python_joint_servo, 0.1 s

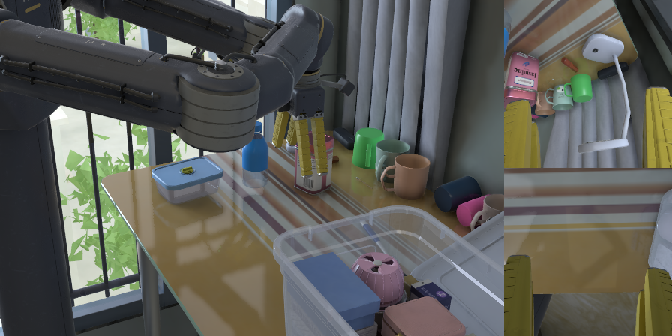R joints 83 17 -87 97 120 -112 90, 561 0 249, 0 0 -100, 45 -89 0, 110. L joints 73 -7 101 134 92 141 7, 417 533 219, 62 11 -78, -10 99 7, 110. Camera 621 -1170 809, -11 89 -44, 99 13 1
right.servo_j([1.444, 0.291, -1.522, 1.696, 2.086, -1.950, 1.572])
right.gripper.move(0.110)
left.servo_j([1.282, -0.115, 1.767, 2.347, 1.601, 2.464, 0.130])
left.gripper.move(0.110)

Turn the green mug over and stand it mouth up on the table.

left.servo_j([1.241, -0.138, 1.953, 2.282, 2.010, 2.403, 0.242])
